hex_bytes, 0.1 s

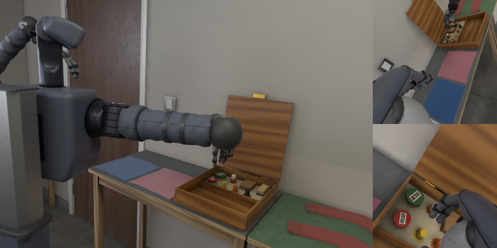R 164 412 1122, -6 100 4, 59 0 81, 45, tips 15 17 124, 24 77 125, 6 77 125, -10 40 66, -22 39 60. L -522 81 1153, 4 100 -2, -98 3 -21, 96, tips 15 12 123, 21 -106 124, 4 -106 125, -13 -107 122, -28 -104 102. Base. Camera 564, 1 22 98, 100 -6 0

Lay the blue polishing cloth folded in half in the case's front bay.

8468218038018007E88848008008008008008008008008008008008008008008007FC7F67FF8008008000008008008008008008008008008008008008008008008008018007DD
